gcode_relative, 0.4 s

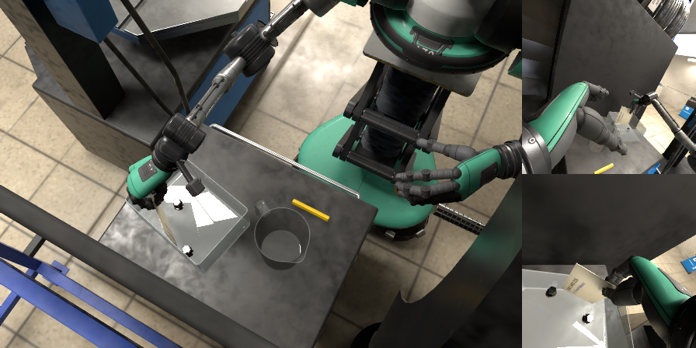R 663 -377 895, 7 1 -100, 79 -61 5, 0, tips 15 44 124, 21 53 125, 6 53 125, -11 44 118, -27 51 109. L 418 67 1097, 8 -92 -39, -93 7 -36, 96, tips 15 12 123, 21 -106 124, 4 -106 125, -13 -107 122, -28 -104 102. Camera 830 8 1826, -33 -21 -92, -48 88 -3

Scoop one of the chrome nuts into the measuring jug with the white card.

T1 G91 G1 X0.9 Y0.9 Z-1.2
